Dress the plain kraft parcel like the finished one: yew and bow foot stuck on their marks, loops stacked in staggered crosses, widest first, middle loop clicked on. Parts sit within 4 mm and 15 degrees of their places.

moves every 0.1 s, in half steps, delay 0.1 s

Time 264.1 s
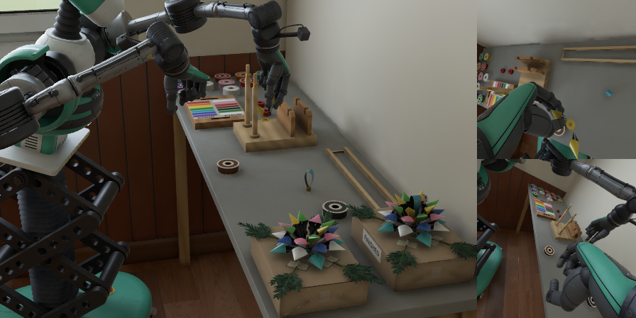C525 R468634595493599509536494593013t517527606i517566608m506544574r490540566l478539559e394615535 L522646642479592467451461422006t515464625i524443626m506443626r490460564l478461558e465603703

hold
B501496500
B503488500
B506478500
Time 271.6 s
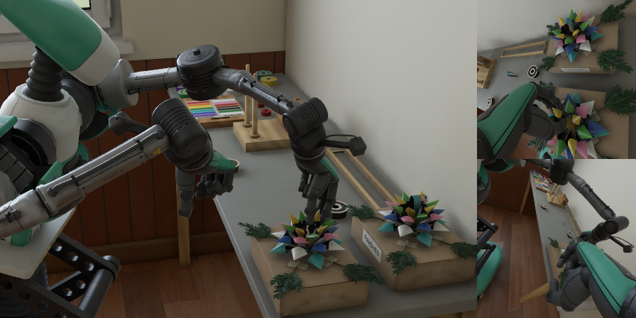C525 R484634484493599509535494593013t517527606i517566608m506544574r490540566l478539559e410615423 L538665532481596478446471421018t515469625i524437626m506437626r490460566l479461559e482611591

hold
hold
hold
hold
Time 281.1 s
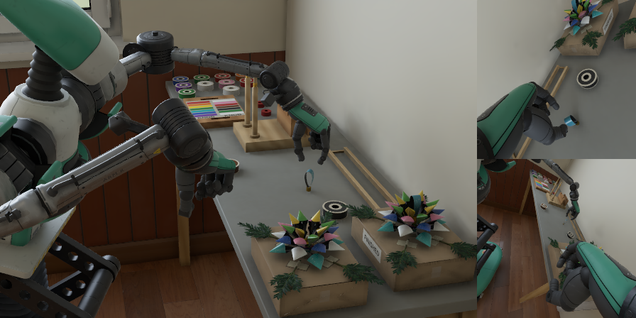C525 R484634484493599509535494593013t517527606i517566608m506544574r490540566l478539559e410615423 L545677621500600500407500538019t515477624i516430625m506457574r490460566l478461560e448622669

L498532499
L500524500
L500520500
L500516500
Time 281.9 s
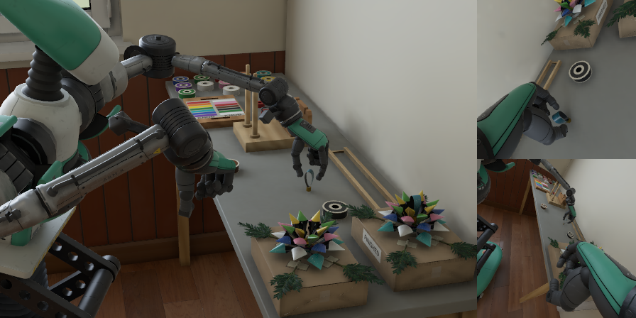C525 R484634484493599509535494593013t517527606i517566608m506544574r490540566l478539559e410615423 L545686621500600500408500538019t515477624i516430625m506457574r490460566l478461560e448624668

Lt500495500i500505500
hold
Lt500495500i500505500
Lt500495500i500505500
Lt500495500i500505500
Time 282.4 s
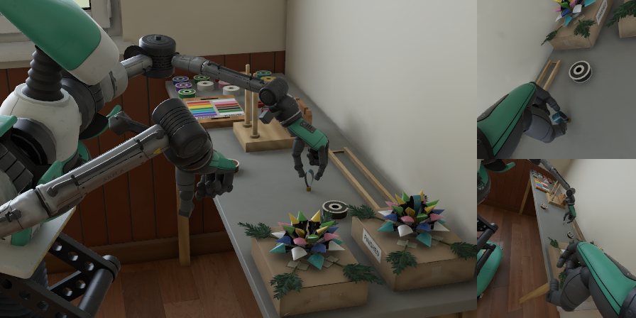C525 R484634484493599509535494593013t517527606i517566608m506544574r490540566l478539559e410615423 L545686621500600500408500538011t515472625i516435626m506457574r490460566l478461560e448624668

Lt499496500i500506500
Lt500499499i500502499
Lt500497499i500503499m500500498r500500498l500500498
Lm500500497
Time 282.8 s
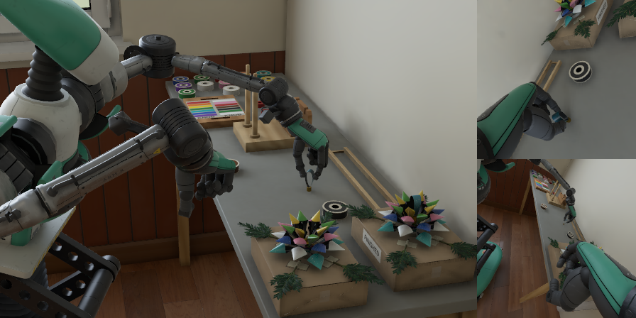C525 R484634484493599509535494593013t517527606i517566608m506544574r490540566l478539559e410615423 L545686621500600500408500538007t515470625i515438626m506457574r490460566l478461560e448624668

Lt500495499i500504499r500500497l501500498
L498500499m500500498r500499498l501500498
hold
hold
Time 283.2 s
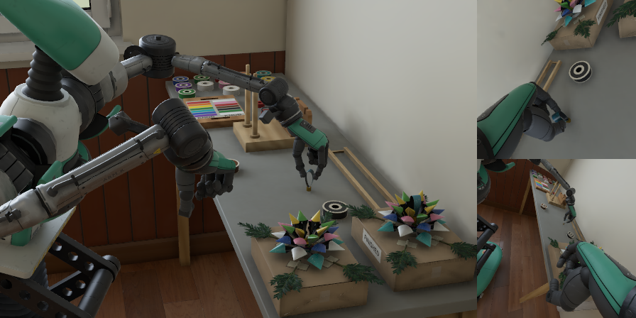C525 R484634484493599509535494593013t517527606i517566608m506544574r490540566l478539559e410615423 L544686621500600500408500538007t515469624i515438626m506456571r490460563l479461557e448624668

L500478500
L498454495e497482501
L497430474500508500500
L496416454500516500500
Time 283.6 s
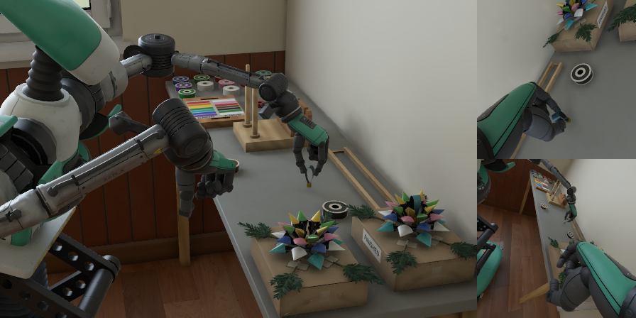C525 R484634484493599509535494593013t517527606i517566608m506544574r490540566l478539559e410615423 L544680620500600500408500539007t515469624i515438626m506456571r490459563l479461557e448621668

L495406436500524500500
L493402426500528500500
L492404419499530502500
L492408414499532502500e540462466
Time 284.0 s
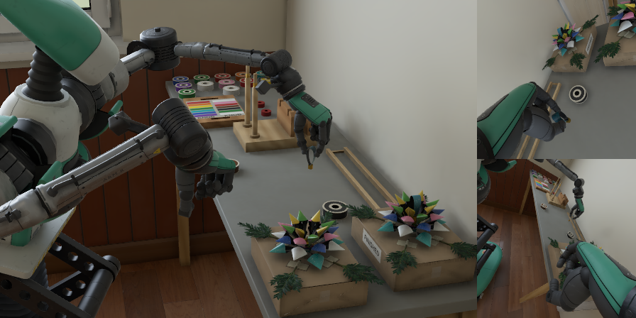C525 R484634484493599509535494593013t517527606i517566608m506544574r490540566l478539559e410615423 L543660606500600500416500554007t515469624i515438626m506456571r490459563l479461557e454616664

L491422403500532500500
L490436391500532500500
L490458382500530500500
L490476378500530500500e552480438
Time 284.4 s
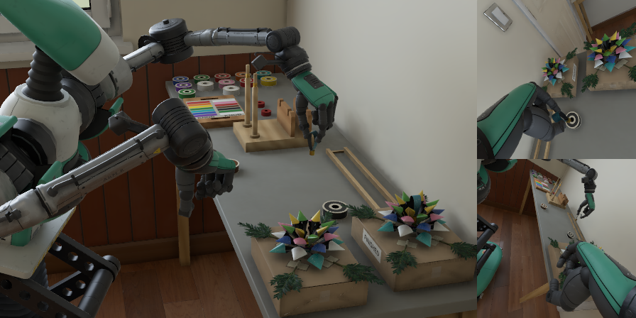C525 R484634484493599509535494593013t517527606i517566608m506544574r490540566l478539559e410615423 L542645585500600500431500572007t515469624i515438626m506456571r490459563l479461557e463610654

L489492375499530502500e551482434
L489502375497530501500e547486429
L489510375498528499500
L489512375498528499500
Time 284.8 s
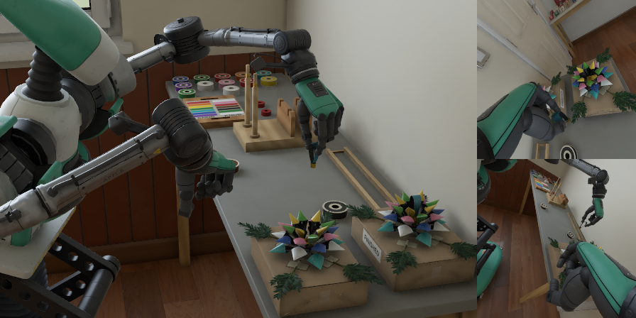C525 R484634484493599509535494593013t517527606i517566608m506544574r490540566l478539559e410615423 L540644559499600500448499585007t515469624i515438626m506456571r490459563l479461557e474607639

L489520375500528500500
L490526382500528500500e538512407
L491532398498524499500e527512420
L493536421498518499500
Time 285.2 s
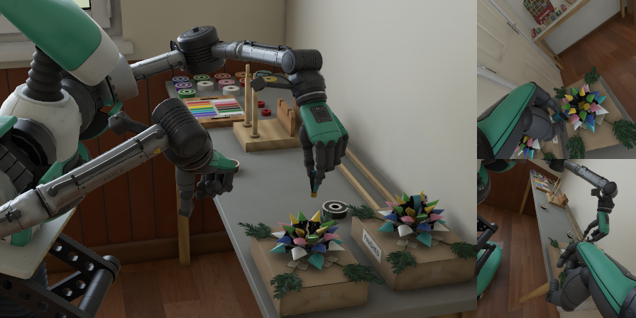C525 R484634484493599509535494593013t517527606i517566608m506544574r490540566l478539559e410615423 L538648534499600501466499594007t515469624i515438626m506456571r490459563l479461557e481609621

L496538456498510499500
L498532486
L500520500
Lt501496499m500500499
